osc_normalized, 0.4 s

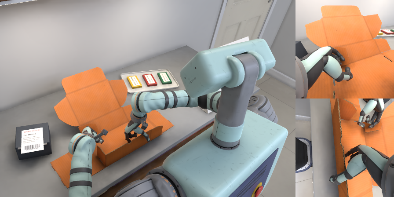R 403 -69 833, -38 -31 -87, 67 56 -49, 50, tips 18 -7 102, 13 76 106, 6 37 62. L 517 51 834, 0 -67 -74, -100 0 0, 13, tips 14 -21 91, 14 -58 91, 5 -36 62. Base. Camera -118 450 1669, 54 -56 -63, -66 -75 10

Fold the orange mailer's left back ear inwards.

[0.000, 0.000, 0.000, 0.000, 0.000, 0.000, -0.33, 0.000, 0.000, 0.000, -0.002, -0.009, 0.003, 0.000, 0.000, 0.000, -0.046, 0.342, 0.034, 0.000, 0.000, 0.000, 0.66, 0.000, 0.000, 0.000, 0.005, -0.005, 0.007, 0.000, 0.000, 0.000, 0.000, 0.000, 0.000]
